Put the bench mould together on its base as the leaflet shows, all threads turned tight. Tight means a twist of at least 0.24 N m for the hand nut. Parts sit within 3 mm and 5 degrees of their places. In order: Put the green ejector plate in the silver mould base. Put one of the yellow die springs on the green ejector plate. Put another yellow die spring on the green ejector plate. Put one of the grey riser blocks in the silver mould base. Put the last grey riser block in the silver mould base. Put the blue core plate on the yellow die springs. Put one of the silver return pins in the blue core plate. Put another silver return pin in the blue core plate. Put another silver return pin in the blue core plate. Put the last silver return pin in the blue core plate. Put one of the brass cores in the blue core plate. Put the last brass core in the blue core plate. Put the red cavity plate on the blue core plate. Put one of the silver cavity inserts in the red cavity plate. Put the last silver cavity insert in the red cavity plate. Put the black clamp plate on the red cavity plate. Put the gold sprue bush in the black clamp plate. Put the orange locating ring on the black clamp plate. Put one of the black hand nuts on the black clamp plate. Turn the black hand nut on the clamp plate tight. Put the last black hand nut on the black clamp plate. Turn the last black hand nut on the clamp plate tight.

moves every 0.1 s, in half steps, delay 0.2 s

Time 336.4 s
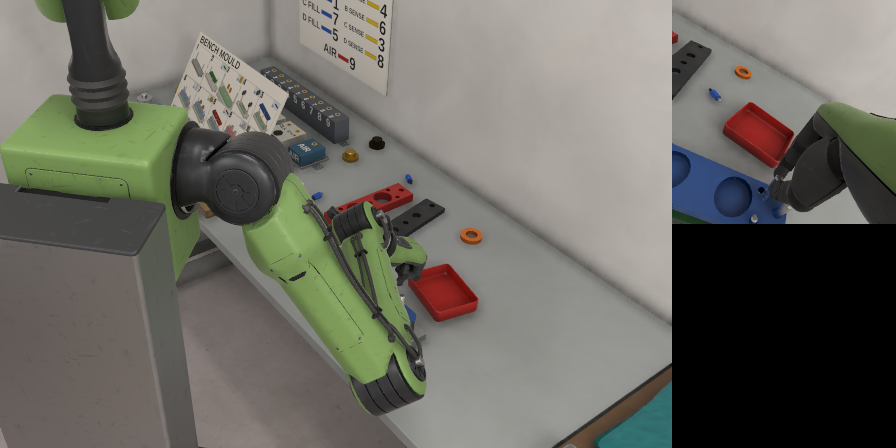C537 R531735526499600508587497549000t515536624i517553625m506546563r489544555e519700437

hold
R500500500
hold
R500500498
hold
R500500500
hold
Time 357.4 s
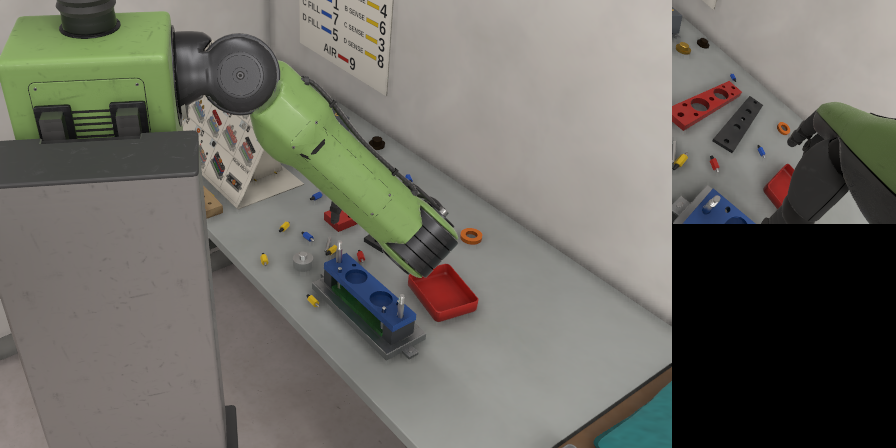C537 R513710552506600502575494565054t516501624i515595625m506544574r490540566e531666471

R531512463492536498500t500512484i500487486
R531518463490536497500t500510486i500488483
R531524463492534498500t501511491i501490489
R529532466494530499500t501511497i501490496
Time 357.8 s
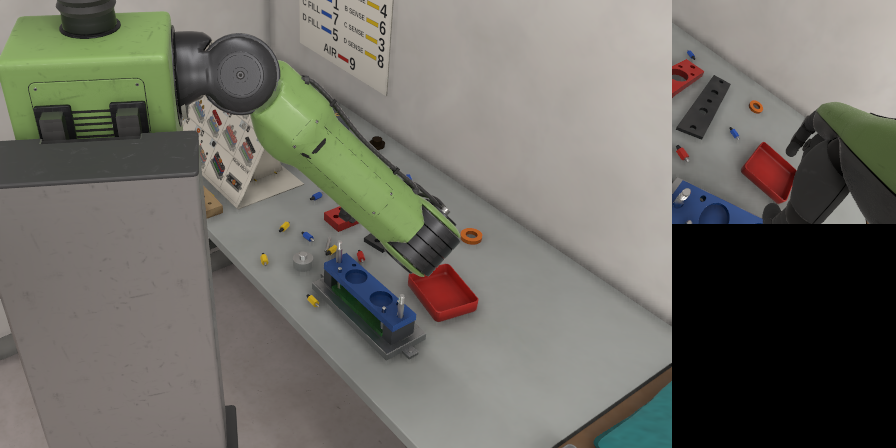C537 R519713545508600496588495547032t516515610i516580612m506544574r490540566e530666470

R523536476494522499500t500504500i500500499
R515536486495512501500t500502499i501498499m500500499r500500499
R506522494499506502500i501495500m500499500r500500501
Ri500495500r500500501
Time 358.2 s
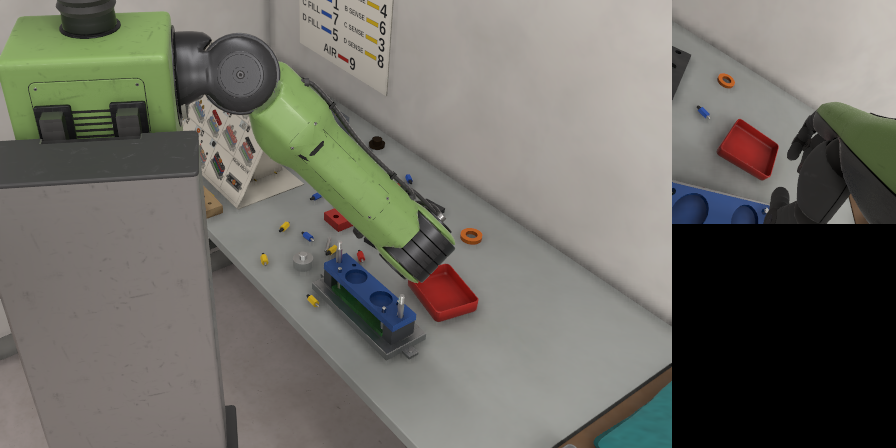C537 R524720539507599491595497531022t516522607i516574607m506544574r490540566e528667469

R500500500t500503500i500496500r500500501
Rt500501500r500500499
Rt500504500i500497499m500501498r500500497
Rt500499500i500499500m500501500r500500499 B501500500
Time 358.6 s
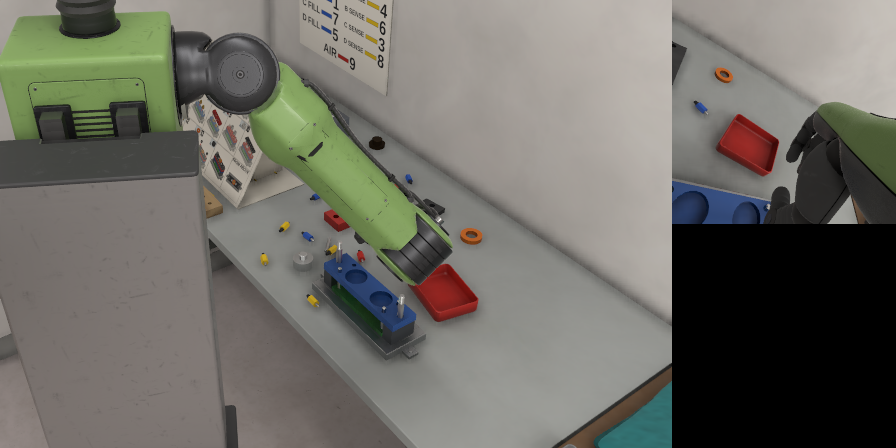C537 R524721539506599491595497530016t517524606i517568607m506543574r490540566e528667469

Rt500502500i500497500m500500499 B507500504
Rt500499500i500500501m500500501 B518500510
Rt500503499i500497499m500500499 B531501518
Rt501500500i500501500m500500501r500500501 B543501527
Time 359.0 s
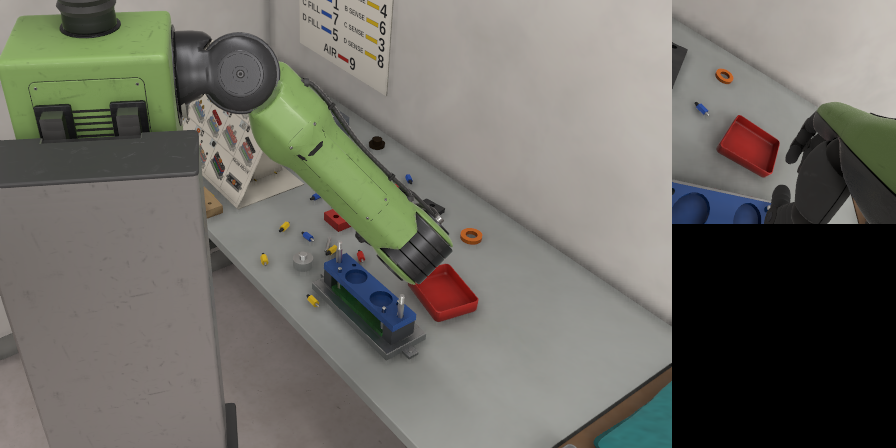C537 R523721542506599491595497531014t517526606i517566607m506543573r490540565e528667472

B553502531
B559502534
R496500502 B562502534
B563503534
